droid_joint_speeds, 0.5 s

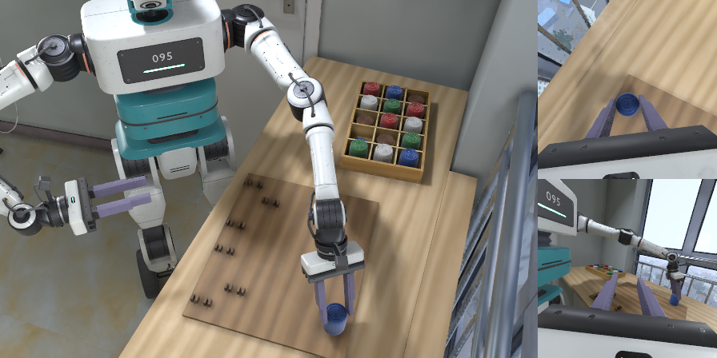R joints 66 69 -90 103 -1 58 -114, 398 -114 1040, -3 100 0, 100 3 0, 44. L joints 85 14 -109 30 -81 54 18, 737 242 857, 38 0 -93, 0 -100 0, 52. Torso joints 377. Base. Camera 1249 -84 1935, -65 21 -73, 31 95 0

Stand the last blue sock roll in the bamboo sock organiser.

[0.00, 0.00, 0.00, 0.00, 0.00, 0.00, 0.00, 0.65, 0.26, 0.14, 0.00, 0.29, -0.02, 0.18, 0.12, 0.61, 0.000, 0.000, 0.000, 0.000]
